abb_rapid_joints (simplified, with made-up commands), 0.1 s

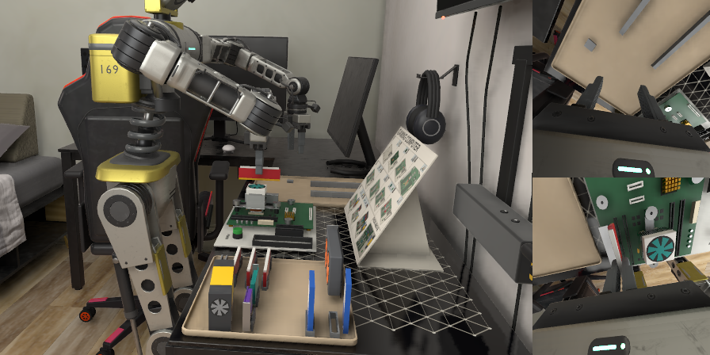R joints 60 -12 -91 86 61 -94 99, 278 147 889, 0 0 -100, -2 -100 0, 5. L joints 90 76 -112 105 -96 69 -122, 381 392 911, 0 0 -100, 47 -88 0, 62. Torso joints 477. Base. Camera 392 -1267 1228, -6 97 -25, 100 7 2
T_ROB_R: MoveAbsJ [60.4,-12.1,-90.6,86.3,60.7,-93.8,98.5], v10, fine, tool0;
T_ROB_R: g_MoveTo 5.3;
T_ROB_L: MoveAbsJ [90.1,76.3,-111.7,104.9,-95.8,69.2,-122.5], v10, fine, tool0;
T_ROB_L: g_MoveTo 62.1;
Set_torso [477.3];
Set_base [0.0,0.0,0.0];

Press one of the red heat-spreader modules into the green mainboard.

T_ROB_R: MoveAbsJ [56.7,-11.7,-93.1,82.6,57.4,-89.6,96.3], v300, fine, tool0;
T_ROB_R: g_MoveTo 0.0;
T_ROB_L: MoveAbsJ [90.1,76.4,-111.7,104.9,-95.8,69.2,-122.6], v10, fine, tool0;
Set_base [0.1,-0.1,0.0];
